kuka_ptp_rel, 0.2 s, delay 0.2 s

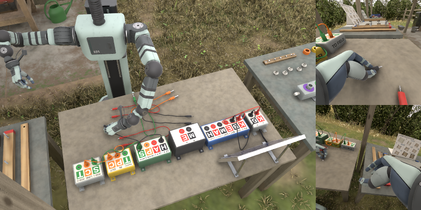R joints 135 108 87 126 83 -19 -46, 350 -368 255, 5 53 -85, 99 -10 0, 14, tips 12 21 104, 13 58 105, 6 36 62, -8 34 55. L joints 94 17 29 75 -29 -28 -29, 494 -2 16, -50 -50 -71, -71 71 0, 1, tips 13 -30 105, 13 -49 106, 5 -37 59, -9 -34 53. Torso joints 712. Base. Camera 1229 255 1238, -58 3 -81, 6 100 0

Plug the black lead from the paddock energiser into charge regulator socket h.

R: GRIP(14.2)
L: GRIP(0.0)
L: SET_middle({middle_x 0.0, middle_y -0.1, middle_z -1.1})
L: SET_ring({ring_x 0.0, ring_y 0.0, ring_z -1.2})
